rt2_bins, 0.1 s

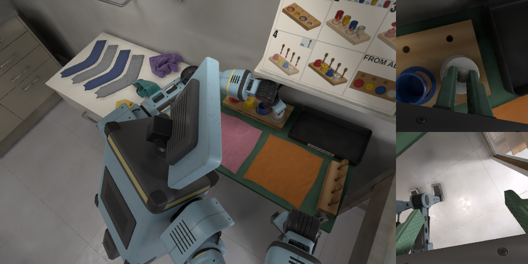R 299 -418 935, 0 0 -100, 0 -100 0, 110. L 669 -24 890, 43 -5 -90, -14 -99 -1, 14. Base. Camera 108 -400 1813, 19 48 -85, 80 -58 -15

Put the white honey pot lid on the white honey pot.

0 128 128 128 128 128 128 0 128 128 126 128 128 128 231 128 128 128
